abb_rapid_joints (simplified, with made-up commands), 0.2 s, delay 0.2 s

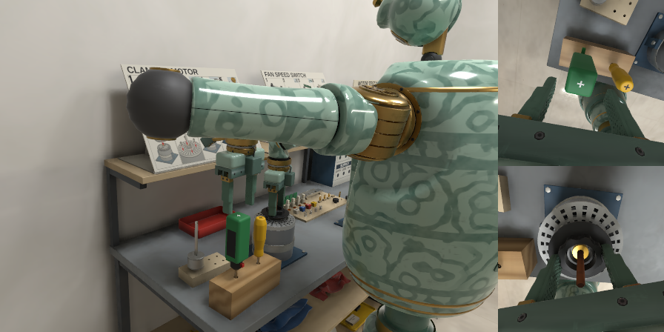R joints 75 12 -87 96 107 -111 -79, 399 1 152, -2 -1 -100, 32 -95 0, 54. L joints 105 65 -104 138 122 -101 109, 316 247 254, -1 0 -100, 7 -100 0, 64. Torso joints 392. Base. Camera -194 779 548, 65 -71 -27, -73 -68 5
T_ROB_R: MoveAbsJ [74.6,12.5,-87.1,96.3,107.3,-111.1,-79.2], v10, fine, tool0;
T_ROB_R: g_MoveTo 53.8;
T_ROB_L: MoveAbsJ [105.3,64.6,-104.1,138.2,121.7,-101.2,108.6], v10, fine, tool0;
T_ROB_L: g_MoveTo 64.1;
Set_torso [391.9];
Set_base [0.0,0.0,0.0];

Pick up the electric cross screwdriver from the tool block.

T_ROB_R: MoveAbsJ [70.1,12.5,-81.6,96.5,106.2,-117.1,-128.2], v150, fine, tool0;
T_ROB_R: g_MoveTo 43.9;
T_ROB_L: MoveAbsJ [105.2,64.5,-104.1,138.1,121.6,-101.1,108.5], v10, fine, tool0;
Set_base [0.1,0.0,0.0];
